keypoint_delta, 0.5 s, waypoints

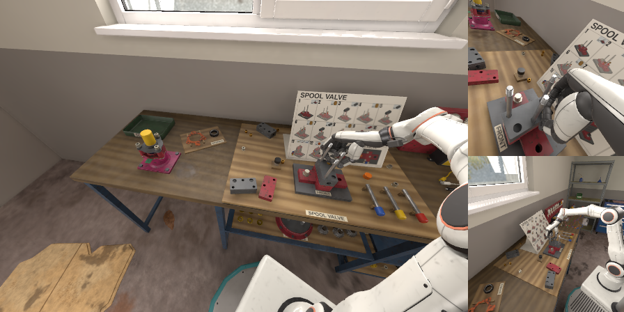R 402 501 431, -24 96 -13, -49 0 87, 0, tips 24 59 152, 27 74 154, 9 62 97, -14 58 86, -30 57 78. Base. Camera 607, 0 73 69, 100 0 0

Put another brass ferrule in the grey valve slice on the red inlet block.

R523473514503501491494501507t500483505i497516502m500501504r500500504l501497504 B500500500
